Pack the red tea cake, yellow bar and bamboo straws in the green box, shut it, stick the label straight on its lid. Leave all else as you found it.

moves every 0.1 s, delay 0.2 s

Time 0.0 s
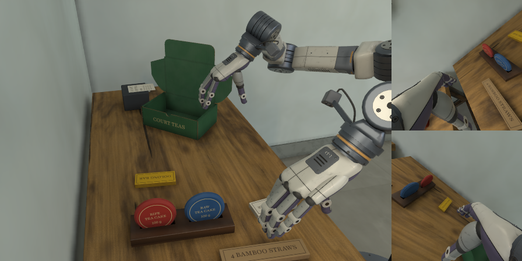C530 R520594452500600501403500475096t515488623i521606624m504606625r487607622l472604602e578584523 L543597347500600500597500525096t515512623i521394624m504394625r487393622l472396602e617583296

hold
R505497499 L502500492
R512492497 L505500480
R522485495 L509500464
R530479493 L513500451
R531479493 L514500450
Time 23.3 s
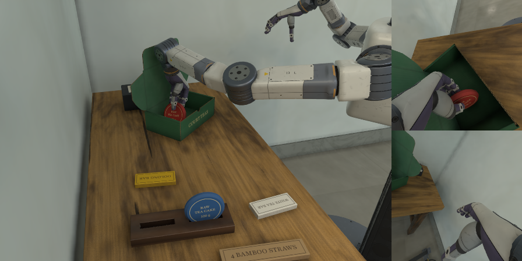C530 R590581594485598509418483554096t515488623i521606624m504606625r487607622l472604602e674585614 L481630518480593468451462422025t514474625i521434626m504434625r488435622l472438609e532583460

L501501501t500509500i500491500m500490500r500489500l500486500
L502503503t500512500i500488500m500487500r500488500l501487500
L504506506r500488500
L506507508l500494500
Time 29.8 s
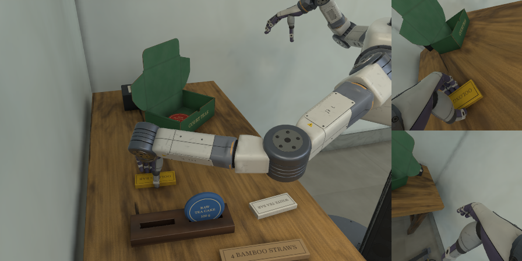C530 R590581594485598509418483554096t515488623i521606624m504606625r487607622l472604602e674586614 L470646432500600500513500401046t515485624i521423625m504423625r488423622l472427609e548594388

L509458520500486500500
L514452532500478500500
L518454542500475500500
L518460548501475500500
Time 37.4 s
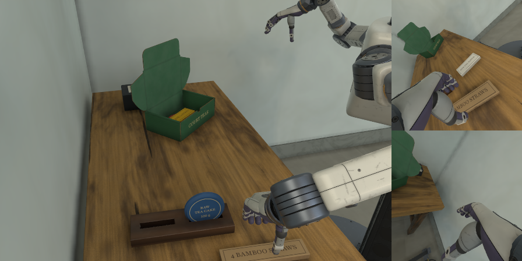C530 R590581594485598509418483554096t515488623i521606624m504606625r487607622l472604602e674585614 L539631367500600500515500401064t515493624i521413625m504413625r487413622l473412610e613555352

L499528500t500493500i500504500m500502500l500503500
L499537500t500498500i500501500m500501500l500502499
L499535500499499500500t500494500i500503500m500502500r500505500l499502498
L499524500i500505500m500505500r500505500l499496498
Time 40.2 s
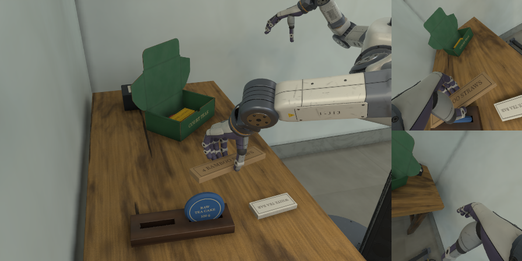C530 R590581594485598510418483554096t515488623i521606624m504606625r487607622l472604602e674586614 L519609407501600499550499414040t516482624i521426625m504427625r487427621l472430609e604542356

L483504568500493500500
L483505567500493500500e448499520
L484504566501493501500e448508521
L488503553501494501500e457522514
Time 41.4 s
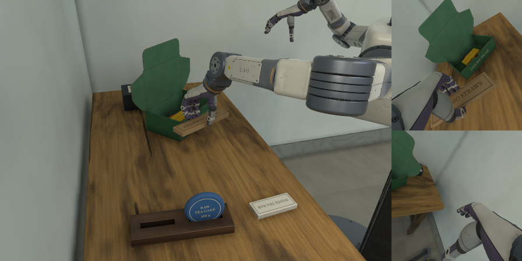C530 R590580593485598510418483554096t515488623i521606624m504606625r487607622l472604602e674586614 L504612464500600499568500426040t515482625i521427625m504427625r487427621l472430609e560548373

L484505560501494500500e469467570
L482506566501492500500
L481508568500491500500e472491575
L480510567500490501500e473509568
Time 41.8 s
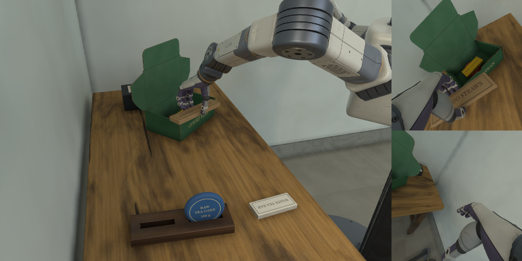C530 R590580593485598510418483554096t515488623i521606624m504606625r487607622l472604602e674585614 L499614486500600499573500431040t515482625i521427625m504427625r487427621l472430609e548531397

L479511565500490501500t501488498m500503499r500500501e476519563
L480511556501490501500e481523553
L483509545501492501500e486523542
L488506526500494501500r500502500e491519523
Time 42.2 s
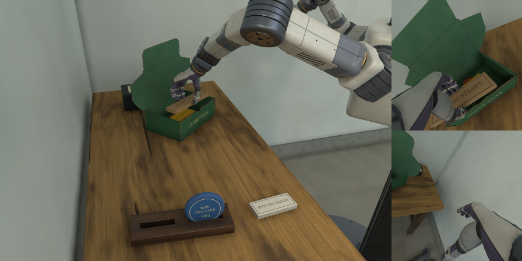C530 R590581594485598510418483554096t515488623i521606624m504606625r487607622l472604602e674586614 L492618513500600499581499441040t515482625i521427625m504427625r487426622l472430609e538532425

L494502511
hold
hold
hold
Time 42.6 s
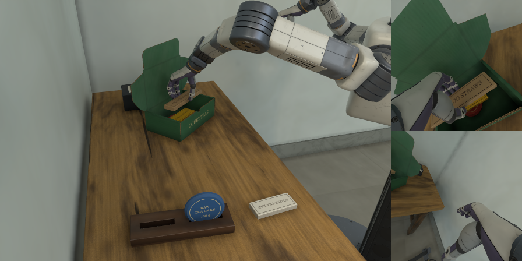C530 R590581594485598509418483554096t515488623i521606624m504606625r487607622l472604602e674585614 L488621522500600499585500447040t515482624i521427625m504427625r487427622l472430609e533539437

hold
hold
R500503500e499503500 L500503499e500504499
R500510500e499510500 L500510499e500511499
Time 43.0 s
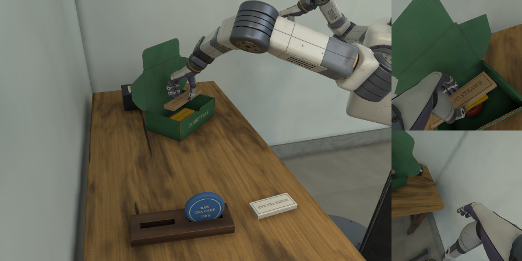C530 R590581594485598509418483554096t515488623i521606624m504606625r487607622l472604602e674585614 L488620522500600500585500447040t515482624i521427625m504427625r487427622l472430609e534539437

R500519500e500519500 L500519500e500519499
R500526500e501524500 L500525501e499524501
R500528500e502526500 L500528501e499525501
R500527500e502524500 L500526500e500524501
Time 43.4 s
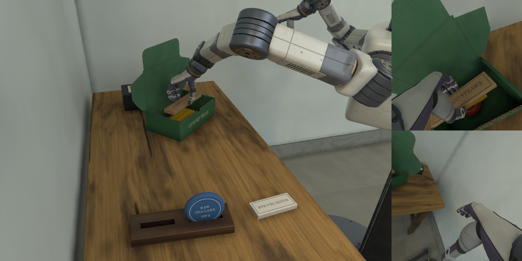C530 R590586593485598509418483554096t515488623i521606624m504606625r487607622l472604602e674589614 L488626522500600500585500447040t515482624i521427625m504427625r487427622l472430609e533543436

R500521500e499522500 L500521499e500522499
R500513500e496517501 L500513500e501517498
Le501508499
hold
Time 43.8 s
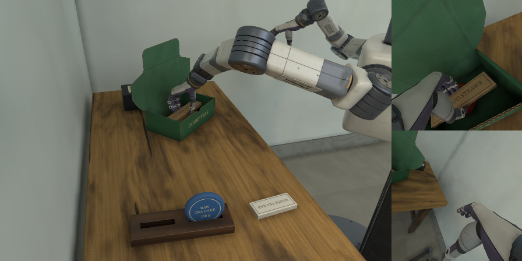C530 R590595593485598509418483554096t515488623i521606624m504606625r487607622l472604602e674599614 L488635522500600499585500447040t515482624i521427625m504427625r487427622l472430609e533553437

hold
hold
hold
L495504504500501499500e497508502
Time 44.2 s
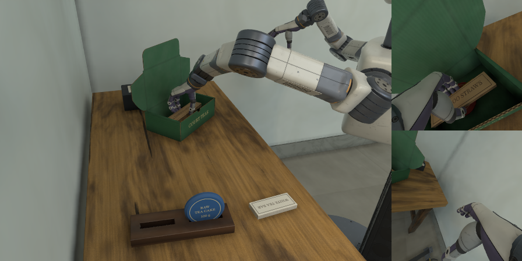C530 R590596593485598509418483554096t515488623i521606624m504606625r487607622l472604602e673601614 L488636522499600500585500447040t515482624i521427625m504427625r487427622l472430609e534555436

L492506507501501499500t500491498i500505499m500503499e495514503
L492505506t500497500i500502500m500501500r500501500e496512503
Lt500501500i500499500m500499500r500499500l500499500e498505501
Lt500503500i500497500m500496500r500496500l500496500
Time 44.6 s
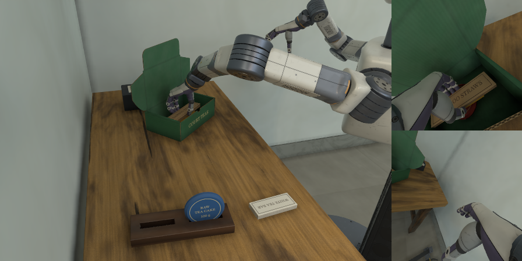C530 R590596593485598509418483554096t515488623i521606624m504606625r487607622l472604602e673601614 L486637524501600500584500446040t515482624i521427625m504427625r487427622l472430609e533557437

Lt500504500i500495500m500494500r500494500l500494500
Lt500508500i500490500m500491500r500490500l501488500
L500501500t500506500i500493500
Lt500503500m500496500r500495499
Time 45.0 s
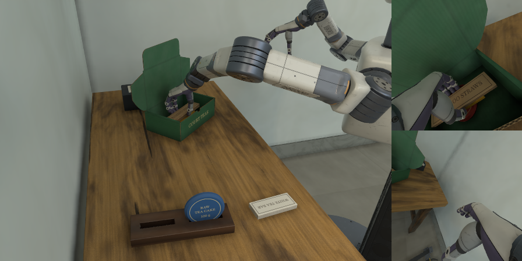C530 R590596593485598509418483554096t515488623i521606624m504606625r487607622l472604602e674601614 L486637524500600500584500446048t515486624i521423625m504422625r487422622l472425609e532559437

Ll500496500
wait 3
R500498500 L500498500
R500492500e500492500 L500491500e500492500
R500483500e500483500 L500482500e500483500
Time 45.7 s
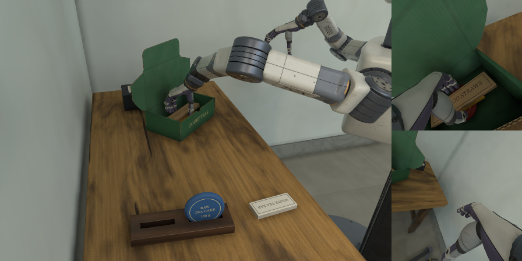C530 R590596593485598509418483554096t515488623i521606624m504606625r487607622l472604602e674601614 L486638524500600500584500446058t515490625i521417625m504417625r487416621l473414609e532559437

R500475500e499476500 L500475500e500476500
R501471500e497474500 L500472500e501474500
R500474500e498476500 L500474500e501476500
R500478500e499478500 L500477500e500478500
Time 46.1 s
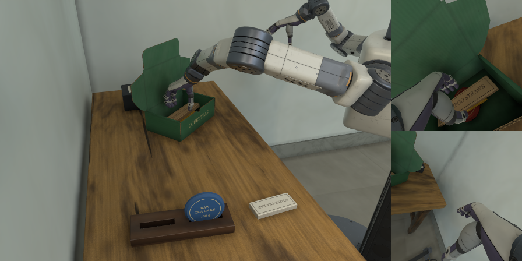C530 R590588594485598509418482554096t515488623i521606624m504606625r487607622l472604602e673595614 L486630524500600500584500446058t515490625i521417625m504417625r487416621l473414609e532553437

R500481500e501479500 L500480500e500479500
R500484500e503481500 L500484500e499481501
Re503488499 Le499488502
hold
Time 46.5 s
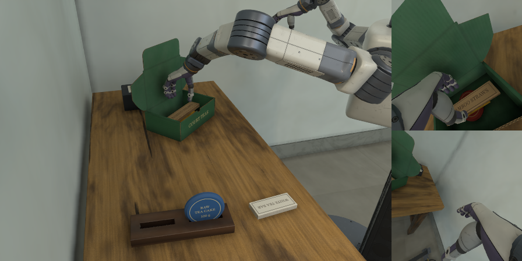C530 R590579593485598509418483554096t515488623i521606624m504606625r487607622l472604602e673586614 L486621524500600500584500446058t515490625i521417625m504417625r487416621l473414609e532544437

hold
hold
hold
hold
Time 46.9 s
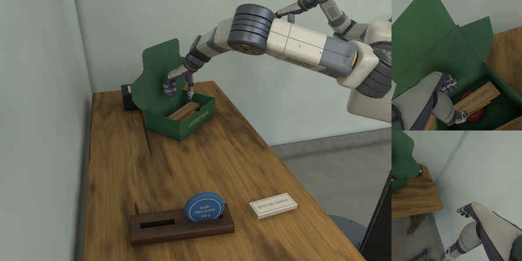C530 R590578594485598509418483554096t515488623i521606624m504606625r487607622l472604602e674583614 L486620524500600500584500446058t515490625i521417625m504417625r487416621l473414609e532541438

R491499491t500511501i500489501m500488500r500488500l500491505e490492501 L507486495
R480500482e477489501 L514473487501500500500t500494500i500505500m500505500r500506500l500506500
R468500470t500513501i500487501m500488500r500489500l501491504e461482499 L520464470506501501500t500490500r500510500l500510500
R461500462t500512500i500489500m500488500r500489500l501491503e452476496 L522465453512502502500t500495500i500505500m500505500r500505500l500504500
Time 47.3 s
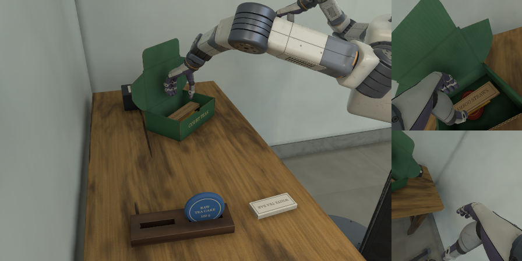C530 R588578592485598509418483554091t515493624i521599626m504600625r488600622l472600605e673582614 L487617523500600500584500446058t515490625i521417625m504417625r487416621l473414609e532540437

R456499457t500513500i500488500m500488500r500488500l500491502e447473493 L521469440517503503500t500496500i500505500m500505500r500505500l500504500e523499410
R455500457t500512500i500490500m500488500r500488500l500483502e446474488 L521473435520504503500t500497500i500505500m500505500
R457500460t500511500i500489500m500488500r500488500e450474486 L520477436520504503500t500498500i500501500m500501500
R460500464t500502500i500497500m500496500r500494500l500495500e454479482 L519478439519504503500i500502500m500502500e545553410
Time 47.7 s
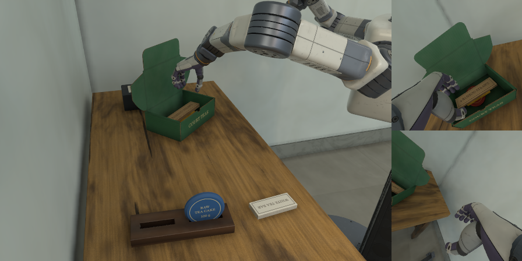C530 R572578577486599509418483554061t515509624i521584626m504585625r488586622l472588609e655574613 L495603505497598518582513445044t515483625i521424625m504423625r487424621l473422609e538535411

R467500470t501513498i500493499m500497499r500494500l500499500 L518480442518504503500t500497500i500502500e550567423
R476501477t500502500i500496500m500496500r500496500l500499500 L517481447517504503500t500499500i500502500e552582439
R484500485t500503500 L516484453516504502500e549591461
R491500492t500508499i500495499m500497500l500498500 L514485457514503502500e547586476
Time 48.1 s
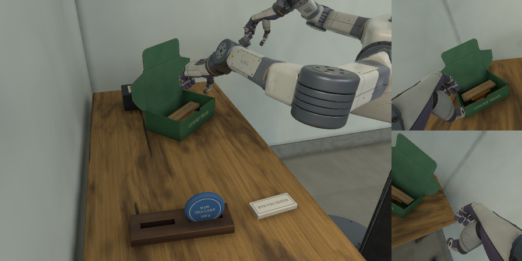C530 R557579563486599509418483554043t516519624i521576625m504578625r488576622l472578609e636566606 L503594482494590543578531446039t515480625i521427625m504426625r487426621l473424609e555554375

Rt499500500i500499500m500499500l500500499 L511488466511503502500e537566490
Rt499500500l500499500 L506494479506501501500e522536497
Rt500496501 L502497493e507511500
hold
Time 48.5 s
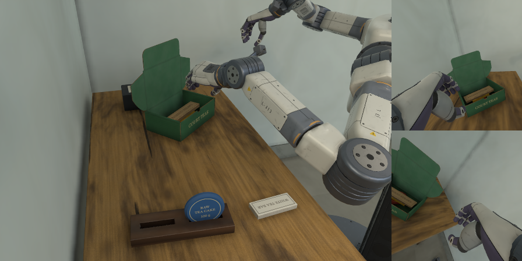C530 R554579560485598509418483554035t515523624i521572625m504574625r488574622l472576609e631565603 L508588467493581559575543450038t515480625i521427625m504426625r487426621l473424609e573587364

hold
hold
hold
R500500500 B501500501
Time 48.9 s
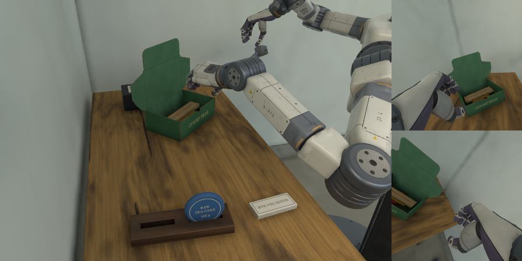C530 R554579560485598509418483554038t515520625i521573626m504574625r488574622l472576609e631565603 L508588466493580559575543450038t515480625i521427625m504426625r487426621l473424609e575590364

B504496505
B510491512
B518484520
B524478528
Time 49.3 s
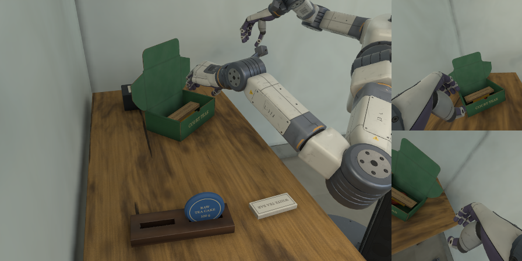C530 R553578560485598509417483553038t515520625i521573626m504574625r488574622l472575609e630565604 L508588466493580559576543451038t515480625i521427625m504426625r487426621l473424609e576590364

B530472535
B535466542
B538459547
B541453552
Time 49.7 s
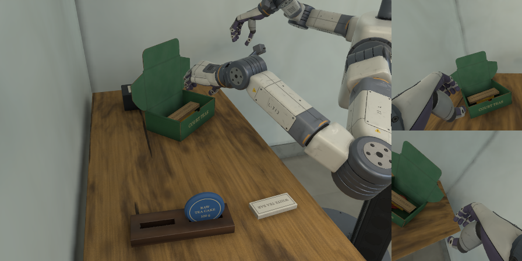C530 R544579564485598508414483548038t515520625i521573626m504574625r488574622l472575609e617565613 L506588467488580558579543456038t515480625i521427625m504426625r487426621l473424609e581590370

B543449555
B544445558
B542441560
B540438561
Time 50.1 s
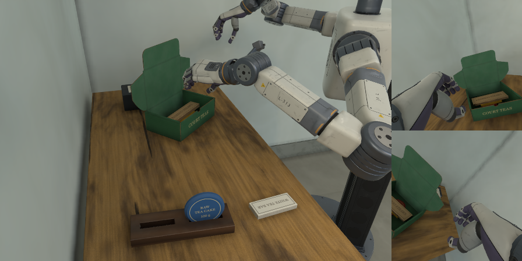C530 R526579572484598506407483533038t515520625i521573626m504574625r488574622l472575609e593565630 L504588470479580556585543470038t515480625i521427625m504426625r487426621l473424609e592590384

B537437561
B533438558
B529440556
B525443552
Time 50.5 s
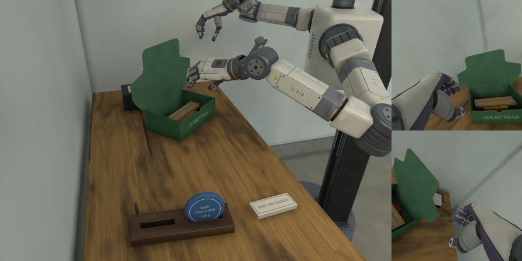C530 R510579580483599503403483516038t515520625i521573626m504574625r488574622l472575609e566565648 L506588475470580551589543485038t515480625i521427625m504426625r487426621l473424609e607590405

B520446548
B516452542
B512459536
B509468529
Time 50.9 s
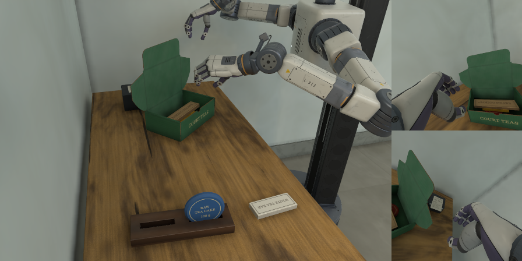C530 R499579585483599500401483502038t515520625i521573626m504574625r488574622l472575609e543565661 L510588480463580546590543498038t515480625i521427625m504426625r487426621l473424609e621590427

B506477521
B503485514
hold
hold
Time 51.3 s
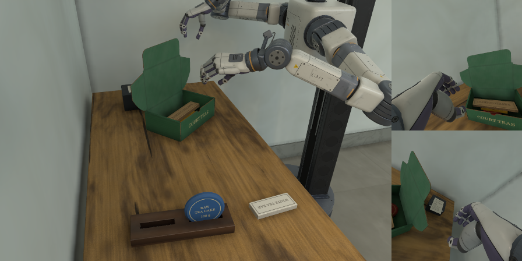C530 R495579587483599499402483494038t515520625i521573626m504574625r488574622l472575609e531565666 L514588484459581543590543505038t515480625i521427625m504426625r487426621l473424609e629590441

hold
R499500499501500500500
hold
R500500501
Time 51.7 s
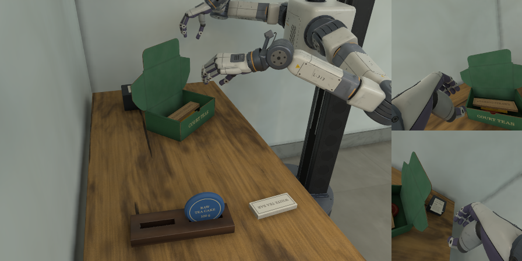C530 R495579586483598499402483494038t515520625i521573626m504574625r488574622l472575609e530565667 L514588483459580543590543506038t515480625i521427625m504426625r487426621l473424609e630590442

hold
hold
hold
R501506493501494501500 L498503497500495503500
R502511487502487501500 L497506495500489506500
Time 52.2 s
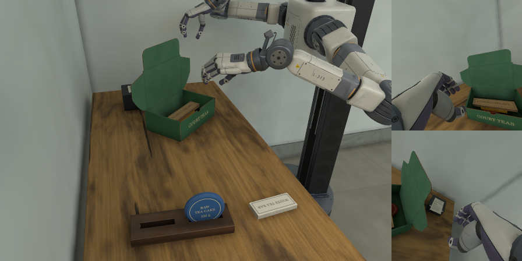C530 R495579587483598499402483494038t515520625i521573626m504574625r488574622l472575609e530565667 L514588484459580543590543505038t515480625i521427625m504426625r487426621l473424609e630590442

R503515481503478502500 L495511492500483510500e509530512
R502514480504473502500 L490512491500478513500e502546519
R502510484504471502500 L478510496498478511500e481540514
R501504489504472502500 L465506502494481506500e459521504
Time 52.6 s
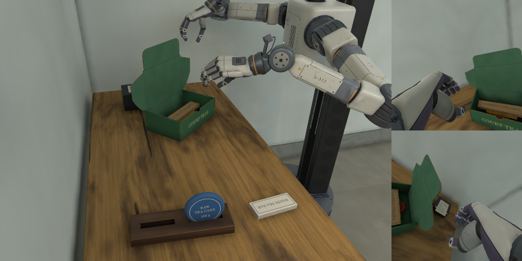C530 R495582582481598499404482477038t515520625i521573626m504574625r488574622l472575609e530567667 L513590482448577537585549517038t515480625i521427625m504426625r487426621l473424609e633595444

R501500494503475502500 L460500507493488500500
R501499496502480502500 L463495510493495495500
R501498498502483501500 L469493510494501491500e452479492
R502497497502485501500 L472492510494503490500e450495503
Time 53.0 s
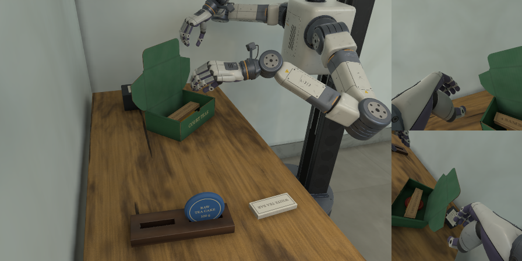C530 R496585577479598498420482443038t515520625i521573626m504574625r488574622l472575609e532570671 L501593481434573518574558534038t515480625i521427625m504426625r487426621l473424609e620605447

R501497497502484501500 L469491513494505489500e442510514
R501498497502482501500 L464489516494507487500e430513525
R500499497502480501500 L460487519493509484500e422509534
R501498496503477502500 L455485523492510482500e414501545
